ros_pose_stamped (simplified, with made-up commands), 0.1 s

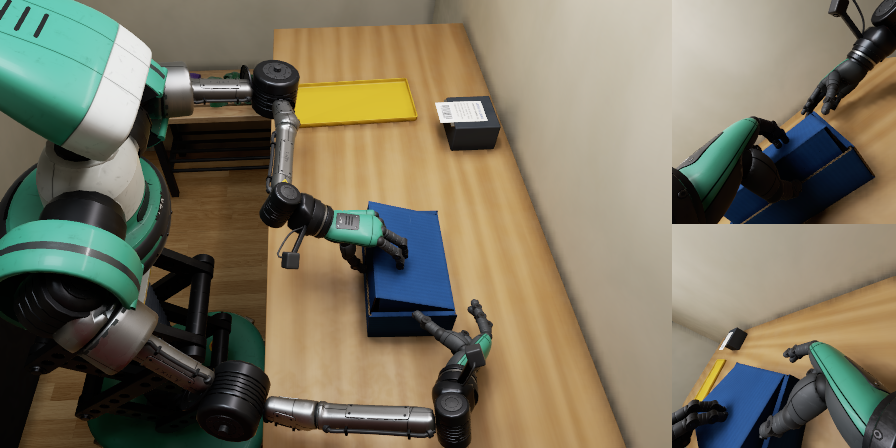R 624 -172 947, -30 92 -25, 94 23 -27, 96, tips 15 -12 123, 24 106 124, 6 106 126, -10 40 66, -21 39 59. L 515 -76 969, 42 -5 -91, -90 12 -42, 57, tips 15 -10 124, 24 -82 125, 6 -83 126, -10 -41 64, -22 -39 58. Base. Camera 398 -630 1775, 4 63 -78, 100 -6 0
right_pose: {position: {x: 0.6243, y: -0.1717, z: 0.9467}, orientation: {x: -0.549, y: -0.567, z: -0.290, w: 0.541}}
right_gripper: {position: 0.0960}
right_thumb: {thumb_x: 0.0153, thumb_y: -0.0121, thumb_z: 0.1227}
right_index: {index_x: 0.0238, index_y: 0.1059, index_z: 0.1242}
right_middle: {middle_x: 0.0063, middle_y: 0.1062, middle_z: 0.1257}
right_ring: {ring_x: -0.0095, ring_y: 0.0401, ring_z: 0.0660}
right_little: {little_x: -0.0210, little_y: 0.0393, little_z: 0.0593}
left_pose: {position: {x: 0.5153, y: -0.0755, z: 0.9685}, orientation: {x: -0.645, y: 0.734, z: -0.161, w: 0.141}}
left_gripper: {position: 0.0573}
left_thumb: {thumb_x: 0.0152, thumb_y: -0.0104, thumb_z: 0.1245}
left_index: {index_x: 0.0244, index_y: -0.0823, index_z: 0.1252}
left_middle: {middle_x: 0.0065, middle_y: -0.0831, middle_z: 0.1263}
left_ring: {ring_x: -0.0097, ring_y: -0.0407, ring_z: 0.0638}
left_little: {little_x: -0.0217, little_y: -0.0392, little_z: 0.0581}
base: {forward: 0.0000, left: 0.0000, turn_left: 0.000}

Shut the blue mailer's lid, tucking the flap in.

right_pose: {position: {x: 0.6243, y: -0.1715, z: 0.9467}, orientation: {x: -0.549, y: -0.567, z: -0.290, w: 0.541}}
right_gripper: {position: 0.0957}
right_index: {index_x: 0.0238, index_y: 0.1069, index_z: 0.1242}
right_middle: {middle_x: 0.0062, middle_y: 0.1058, middle_z: 0.1256}
right_ring: {ring_x: -0.0096, ring_y: 0.0402, ring_z: 0.0661}
right_little: {little_x: -0.0216, little_y: 0.0395, little_z: 0.0594}
left_pose: {position: {x: 0.5079, y: -0.0748, z: 0.9474}, orientation: {x: -0.638, y: 0.724, z: -0.198, w: 0.175}}
left_gripper: {position: 0.0565}
left_thumb: {thumb_x: 0.0152, thumb_y: -0.0107, thumb_z: 0.1244}
left_index: {index_x: 0.0245, index_y: -0.0809, index_z: 0.1251}
left_middle: {middle_x: 0.0064, middle_y: -0.0808, middle_z: 0.1259}
left_ring: {ring_x: -0.0098, ring_y: -0.0409, ring_z: 0.0633}
left_little: {little_x: -0.0215, little_y: -0.0392, little_z: 0.0582}
